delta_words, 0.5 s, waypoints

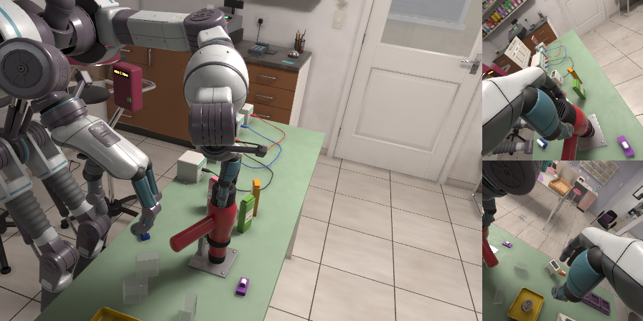R -153 400 511, 0 100 0, 95 0 -32, 57, tips 21 19 153, 30 97 155, 5 96 155. L 20 515 777, 0 100 0, -16 0 -99, 52, tips 22 -21 154, 30 -93 155, 5 -93 155. Camera 740, 5 48 88, 99 -11 0

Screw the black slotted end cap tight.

R right 0 tipaway 0t500500500i500500500m500501500 L left 1 down 1 near 2 cw 21 close 17t501470493i500520495m501512496
